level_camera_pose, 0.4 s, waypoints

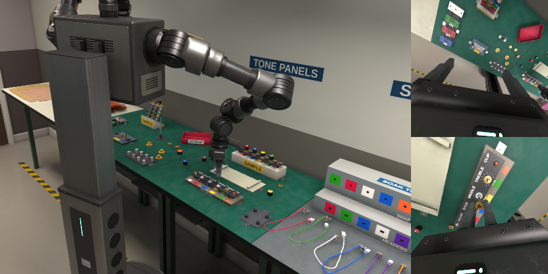R 77 684 1277, 0 100 0, -11 0 -99, 18. L -430 257 1892, 0 100 0, 88 0 -47, 110. Base. Camera 778, 1 38 93, 100 -3 0
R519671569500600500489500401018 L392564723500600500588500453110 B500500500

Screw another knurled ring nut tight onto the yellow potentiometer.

R519674569500600500488500401000
